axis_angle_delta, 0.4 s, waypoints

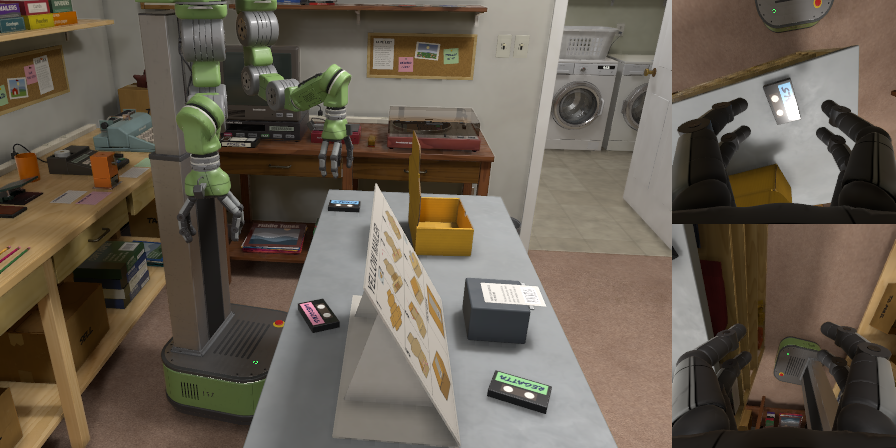R 288 -643 1007, 3 -1 -100, -96 -27 -3, 83, tips 19 -50 147, 18 49 147, -18 49 147, -18 -50 147. L 436 -116 1006, 3 0 -100, 17 99 1, 82, tips 19 49 147, 18 -49 147, -18 -49 147, -18 49 147. Base. Camera 823 -1673 1522, -22 89 -40, 97 25 1

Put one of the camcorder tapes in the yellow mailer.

right position: 0.0 0.0 0.0; gripper: 8.3; thumb: 0.0 -0.1 0.0; index: 0.0 0.0 0.0; middle: 0.0 0.0 0.0; ring: 0.0 0.0 0.0
left position: 0.0 0.0 0.0; gripper: 8.3; thumb: 0.0 0.0 0.0; index: 0.0 0.0 0.0; middle: 0.0 -0.1 0.0; ring: 0.0 0.0 0.0
base: 0.0 -7.8 9.5
